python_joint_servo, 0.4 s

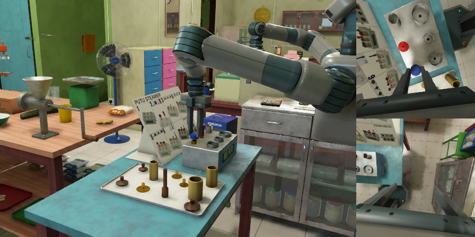R joints 124 60 -104 113 -69 98 -128, 505 -353 320, 0 0 -100, 0 -100 0, 128. L joints 111 29 -118 107 -76 69 151, 580 138 143, 0 0 -100, -99 15 0, 35. Torso joints 637. Base. Camera -25 1260 550, 50 -82 -26, -85 -53 2
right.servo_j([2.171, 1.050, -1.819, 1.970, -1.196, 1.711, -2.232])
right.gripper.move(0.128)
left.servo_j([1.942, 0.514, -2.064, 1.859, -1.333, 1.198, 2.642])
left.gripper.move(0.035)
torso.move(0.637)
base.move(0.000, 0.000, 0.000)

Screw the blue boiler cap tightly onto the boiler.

left.servo_j([1.917, 0.508, -2.073, 1.854, -1.357, 1.182, 2.635])
left.gripper.move(0.025)
